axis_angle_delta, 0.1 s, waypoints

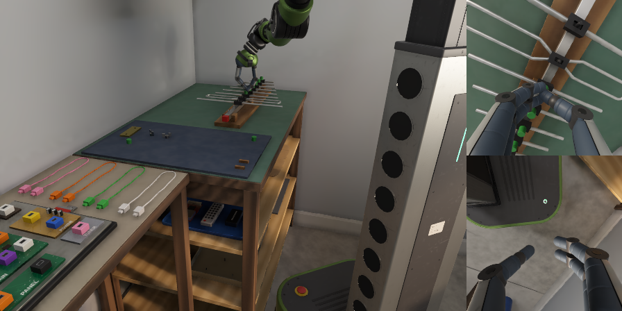R 102 -221 554, 12 0 -99, 99 0 12, 30, tips 0 -24 146, 12 23 147, -12 23 147. L 683 136 890, 1 0 -100, 32 95 1, 0, tips 0 1 143, 12 -6 146, -12 -7 147. Base. Camera -659 724 1260, 84 -33 -42, -37 -93 0

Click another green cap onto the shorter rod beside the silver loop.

right position: 0.1 0.0 0.0; rotation: -0.98 -0.16 -0.10 0.1; gripper: 3.0; thumb: 0.0 0.0 0.1
left position: -0.5 0.0 -1.9; rotation: -0.42 0.24 -0.88 0.6; gripper: 0.0; thumb: 0.0 -0.5 -0.2; index: 0.0 0.7 -0.3; middle: 0.0 0.8 -0.3
base: 0.0 0.0 0.0
